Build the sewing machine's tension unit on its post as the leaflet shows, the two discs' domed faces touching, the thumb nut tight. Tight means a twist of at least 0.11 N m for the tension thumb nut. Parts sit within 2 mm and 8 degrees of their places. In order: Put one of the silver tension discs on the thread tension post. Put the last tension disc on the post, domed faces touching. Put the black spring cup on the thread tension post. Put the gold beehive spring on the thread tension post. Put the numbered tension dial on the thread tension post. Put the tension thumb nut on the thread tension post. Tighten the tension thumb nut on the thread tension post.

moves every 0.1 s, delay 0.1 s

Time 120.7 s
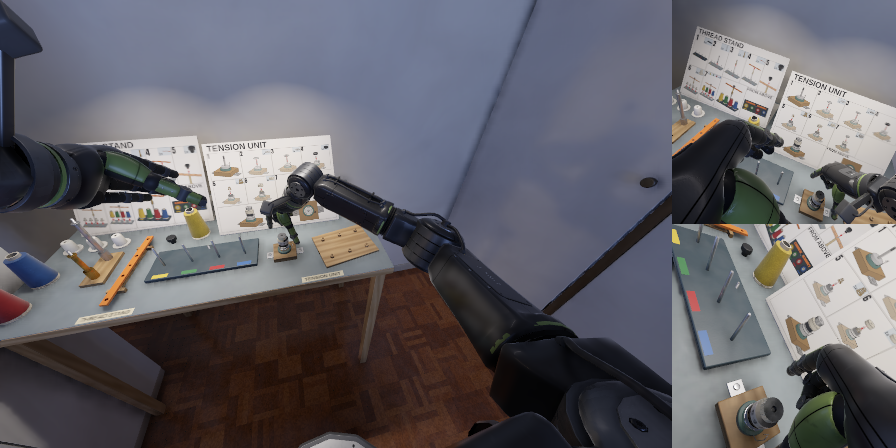C539 R461609374500600500420500560059t515496625i515595626m506543574r490540566l479539559e547577326 L443544325552567553574496433096t515512623i521394624m504394625r487393622l472396602e378550252

R500504499i500489500
Ri500488500
Rt500502498i500489500
Rt500509500i500490500
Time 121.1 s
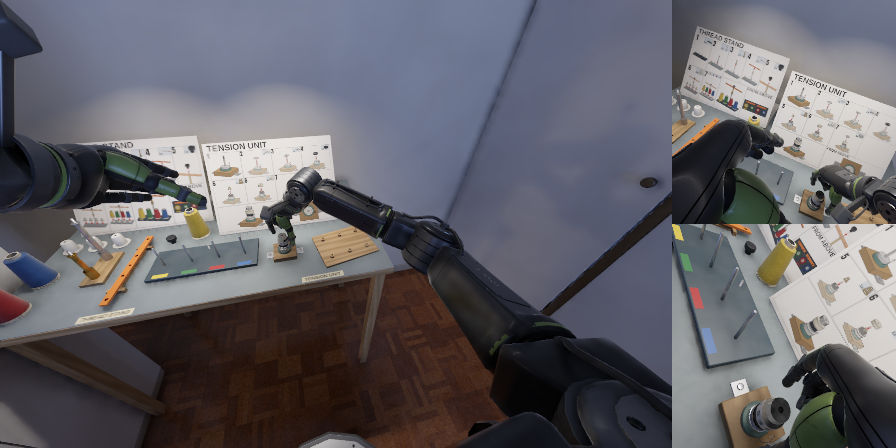C539 R460611373500600501420500560043t515504625i515581626m506543574r490540566l479539559e547578326 L443544325552567553574496433096t515512623i521394624m504394625r487393622l472396602e378550252

Rt500512500i500495500
R501499499t500511500i500496500
Rt500510500
Rt500502500i500492499m500500499
